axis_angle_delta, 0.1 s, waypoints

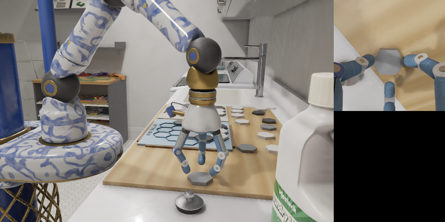R 502 -182 50, 0 0 -100, 88 48 1, 51, tips 0 -33 147, 29 17 146, -29 17 146. Base. Camera 526 -784 328, -16 96 -24, 99 17 0

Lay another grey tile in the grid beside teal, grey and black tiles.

position: 0.1 -0.2 -0.2; rotation: -0.80 -0.59 -0.10 0.3; gripper: 5.0; thumb: 0.0 -0.1 0.0; index: 0.0 0.0 0.0; middle: 0.0 0.0 0.0
base: 0.0 0.0 0.0
